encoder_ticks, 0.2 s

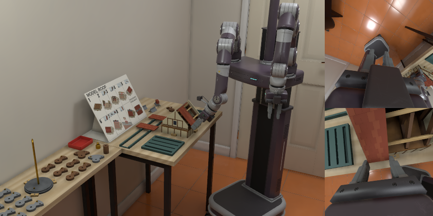R joints -36 53 48 68 -65 39 -18, 411 -95 73, 24 -53 -81, -91 -42 0, 57. L joints 30 15 32 110 0 25 13, 331 346 258, -3 -2 -100, 68 -73 -1, 28. Torso joints 857. Base. Camera 1748 1300 948, -57 -73 -37, -79 62 0
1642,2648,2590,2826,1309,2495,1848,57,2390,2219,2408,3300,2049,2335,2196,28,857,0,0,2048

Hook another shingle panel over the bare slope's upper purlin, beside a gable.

1651,2654,2594,2820,1296,2492,1852,47,2390,2219,2408,3300,2049,2335,2196,28,857,0,0,2048
